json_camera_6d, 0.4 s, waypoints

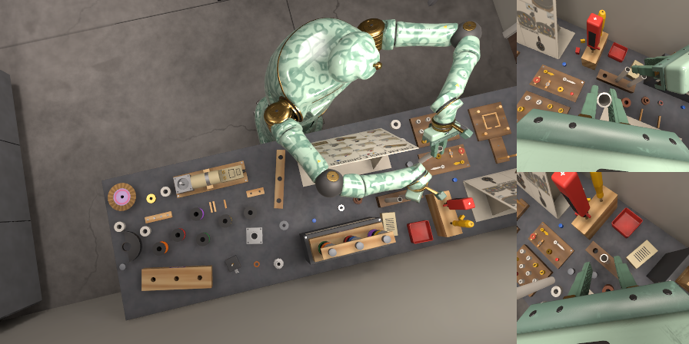R 619 81 1185, 47 32 82, -41 90 -11, 40. L 667 -74 1143, 26 69 68, -92 40 -6, 19. Base. Camera 1405, 1 -12 -99
{"right": {"position": [0.619, 0.081, 1.185], "rotation": [0.778, 0.284, -0.560, -0.410, 0.905, -0.112], "gripper": 0.040}, "left": {"position": [0.667, -0.074, 1.143], "rotation": [0.310, 0.605, -0.733, -0.915, 0.399, -0.057], "gripper": 0.019}, "base": [0.000, 0.000, 0.000]}

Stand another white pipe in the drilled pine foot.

{"right": {"position": [0.636, 0.087, 1.209], "rotation": [0.775, 0.279, -0.567, -0.410, 0.905, -0.114], "gripper": 0.041}, "left": {"position": [0.667, -0.076, 1.143], "rotation": [0.312, 0.605, -0.732, -0.913, 0.405, -0.055], "gripper": 0.000}, "base": [0.000, 0.000, 0.000]}
